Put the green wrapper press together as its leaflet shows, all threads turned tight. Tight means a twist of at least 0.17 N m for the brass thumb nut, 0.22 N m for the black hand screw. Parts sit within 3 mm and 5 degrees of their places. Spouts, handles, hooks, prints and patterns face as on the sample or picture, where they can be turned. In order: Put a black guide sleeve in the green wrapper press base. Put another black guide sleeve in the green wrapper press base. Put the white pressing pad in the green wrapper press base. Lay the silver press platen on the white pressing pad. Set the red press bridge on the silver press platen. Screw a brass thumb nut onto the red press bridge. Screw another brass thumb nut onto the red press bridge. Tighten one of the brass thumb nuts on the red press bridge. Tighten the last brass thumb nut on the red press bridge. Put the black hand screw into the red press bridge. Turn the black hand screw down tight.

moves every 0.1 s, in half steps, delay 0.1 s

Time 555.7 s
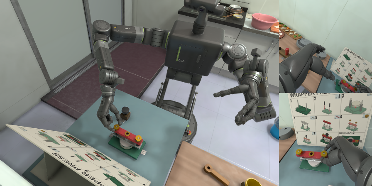C545 R480658355551576460437500422014t515526625i515568625m506543574r490540566l479539559e453603469 L580605344412540473475509596096t515512623i521394624m504394625r487393622l472396602e660654381

R506494498519500527500
R508492496527500535500i500497500
R508494498529500535500t501513497i502487496m500500498r500500499l500500499
R510492498529500537500t502527491i504475490m500500497r500500497l500500497
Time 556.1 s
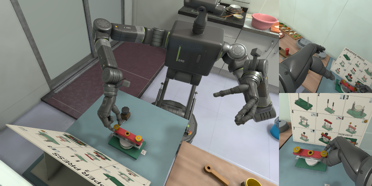C545 R480658355538587469437500422014t515526625i515566626m506543574r490540566l479539559e455599465 L580605344412540473475509596096t515512623i521394624m504394625r487393622l472396602e660654381

R508494498527500535500t504536485i507466483m500500497
R508494498519500525500m500500497r500500497
R506496500510502510500t504535485i507466483m500500497r500500497l501501498
R504496500502516502500m500500497l501501498e504506486
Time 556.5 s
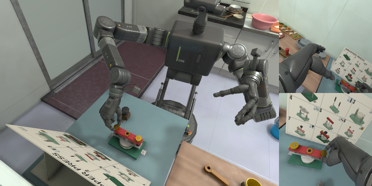C545 R481658355520597484437500422009t514530624i515564625m506543570r490540562l479540556e460592455 L580605344412540473475509596096t515512623i521394624m504394625r487393622l472396602e660654381

R504496502498532500500m500500497r500500497l501501498
R506496502498542500500m500500497r500500497l500500498
R506496502498546500500
R504498502500546500500t509534485m500500497r500501497l500500498
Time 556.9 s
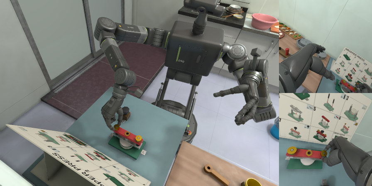C545 R481658355516597479421500439009t511530624i515564625m507544567r490540559l479540554e462593452 L580605344412540473475509596096t515512623i521394624m504394625r487393622l472396602e660654381

R504498502500546500500e527488461
R504498504500546500500
R502496504500546500500m500501498r500501499l500501499
R502498504500546500500
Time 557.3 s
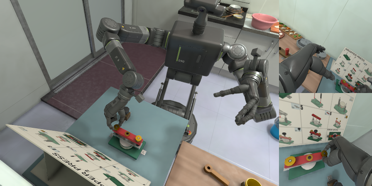C545 R481658355509596475407500465008t510531623i516564625m507544564r490541557l479541552e466591445 L580605344412540473475509596096t515512623i521394624m504394625r487393622l472396602e660654381

R504498504500546500500t513533485r500501499l500501499e533490461
R504498504500546500500
R504496504500546500500
R502498502502536500500t515533485i506467484r499502499
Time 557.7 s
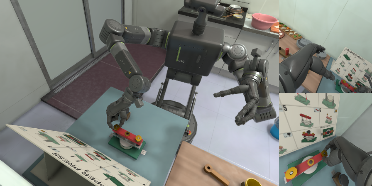C545 R481658355503596474401500489008t509531623i516564625m507545563r490542556l478542551e471590440 L580605344412540473475509596096t515512623i521394624m504394625r487393622l472396602e660654381

R502498502502524500500
R502498502500514500500
hold
Rt516533485
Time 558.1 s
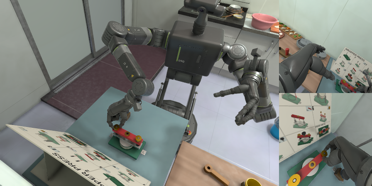C545 R481658355499597474400500504008t509531623i516564625m507545563r490543556l478542551e474590436 L580605344412540473475509596096t515512623i521394624m504394625r487393622l472396602e660654381

hold
Rt517533485i506468485
R502498504500508500500
R502496504500522500500
R502496502500536500500t517533485
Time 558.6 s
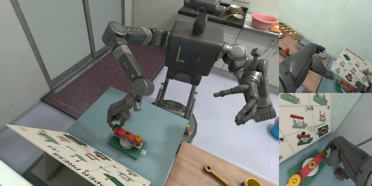C545 R481658356498597474400500509008t511531623i516564625m507545563r490543556l478542551e475590435 L580605344412540473475509596096t515512623i521394624m504394625r487393622l472396602e660654381

R504498500500542500500
R504498500500538500500
R502496500500530500500t518534484
R502496502500520500500
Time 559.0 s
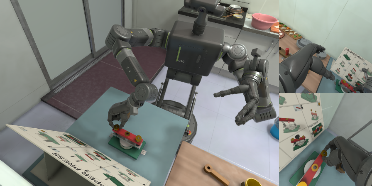C545 R482658355492597475405500531008t511531623i516564625m507545563r490543556l478542551e480592430 L580605344412540473475509596096t515512623i521394624m504394625r487393622l472396602e660654381

hold
hold
hold
R502498502500518500500t519534484e521500483
R502498502500534500500
